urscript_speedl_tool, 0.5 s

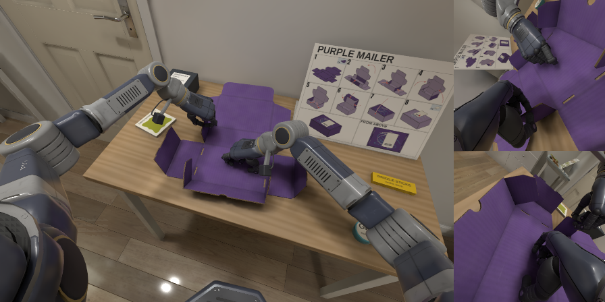R 44 607 400, 0 100 1, -92 -1 39, 29, tips 14 16 107, 16 78 108, 6 44 74, -10 40 66, -22 39 59. L -73 544 535, 5 96 26, -99 1 17, 0, tips 17 -37 106, 19 -51 108, 7 -43 67, -10 -41 59, -21 -40 54. Base. Head 12 52. Camera 1386, 0 79 62, 100 0 0

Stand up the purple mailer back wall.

speedl(in_tool([0.000, 0.000, 0.000, 0.00, 0.00, 0.00]), a=5) # right
rq_move(165) # right
set_thumb([0.000, 0.000, 0.000]) # right
set_index([0.000, 0.000, 0.000]) # right
set_middle([0.000, 0.000, 0.000]) # right
set_ring([0.000, 0.000, 0.000]) # right
set_little([0.000, 0.000, 0.000]) # right
speedl(in_tool([0.085, 0.003, -0.027, 0.01, -0.46, 0.00]), a=5) # left
rq_move(254) # left
set_thumb([0.000, 0.000, 0.000]) # left
set_index([0.000, 0.000, 0.000]) # left
set_middle([0.000, 0.000, -0.005]) # left
set_ring([0.000, -0.002, -0.006]) # left
set_little([-0.001, -0.003, -0.004]) # left
set_base([0.000, 0.000, 0.000])
set_head([0.00, 0.00])
